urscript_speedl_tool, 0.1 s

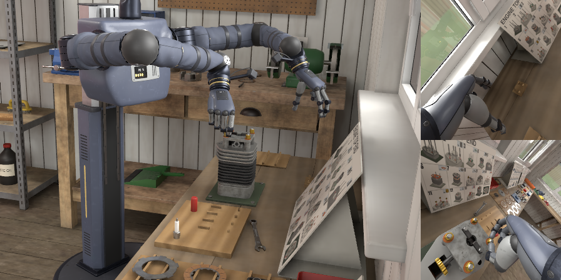R 61 433 1465, 0 100 0, 12 0 -99, 1, tips 15 35 106, 19 57 108, 7 45 63, -10 43 56, -22 42 51. L 341 401 1697, -1 100 0, -73 -1 68, 94, tips 15 8 124, 24 -101 125, 6 -101 125, -10 -41 66, -21 -39 60. Base. Camera 608, 1 29 96, 100 -4 0

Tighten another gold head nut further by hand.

speedl(in_tool([0.000, 0.000, 0.000, 0.00, 0.00, 0.00]), a=5) # right
rq_move(242) # right
set_thumb([0.000, -0.010, 0.001]) # right
set_index([-0.005, 0.021, 0.002]) # right
set_middle([0.000, 0.000, 0.000]) # right
set_ring([0.000, 0.000, 0.000]) # right
set_little([0.000, 0.000, 0.000]) # right
speedl(in_tool([0.000, 0.000, 0.000, 0.00, 0.00, 0.00]), a=5) # left
rq_move(6) # left
set_thumb([0.000, 0.000, 0.000]) # left
set_index([0.000, 0.000, 0.000]) # left
set_middle([0.000, 0.000, 0.000]) # left
set_ring([0.000, 0.000, 0.000]) # left
set_little([0.000, 0.000, 0.000]) # left
set_base([0.000, 0.000, 0.00])
